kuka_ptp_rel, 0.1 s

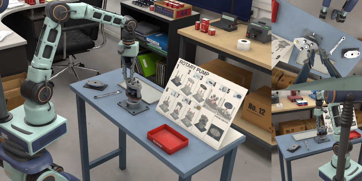R joints -2 20 -28 94 10 69 126, 482 -167 171, 0 0 -100, -44 90 0, 20. Torso joints 286. Base. Camera -782 -1147 981, 70 52 -49, 60 -80 2

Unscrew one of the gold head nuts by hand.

PTP_REL {A1 -1.57, A2 0.32, A3 -2.10, A4 -0.01, A5 0.89, A6 0.17, A7 11.00}
